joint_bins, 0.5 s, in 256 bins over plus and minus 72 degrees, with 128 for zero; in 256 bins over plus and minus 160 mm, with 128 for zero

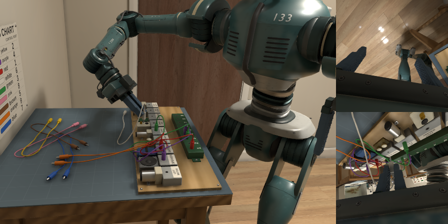R joints 75 77 -94 109 -49 72 -94, 321 -242 111, -31 68 -67, -92 -39 4, 10. L joints 101 74 -88 117 -82 99 -137, 379 334 227, 0 0 -100, 0 -100 0, 110. Torso joints 389. Base. Camera 862 368 444, -68 -63 -37, -69 72 5

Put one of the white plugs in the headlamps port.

122 124 126 128 128 120 123 0 128 128 128 128 128 128 128 255 128 128 128 128
